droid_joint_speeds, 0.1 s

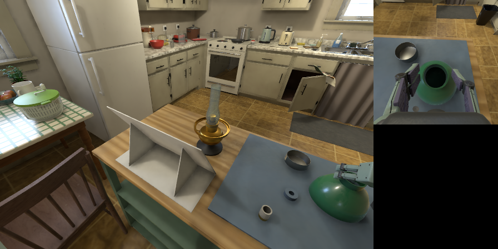R joints 86 75 -66 111 -112 79 -159, 761 -275 938, 66 -3 -75, -5 -100 0, 72. Torso joints 619. Base. Head 29 35. Camera 233 42 1365, 72 39 -58, 48 -88 0

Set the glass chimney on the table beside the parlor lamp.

[0.00, 0.00, 0.00, 0.00, 0.00, 0.00, 0.00, 0.35, 0.000, 0.000, 0.000, 0.00, 0.00, 0.00]
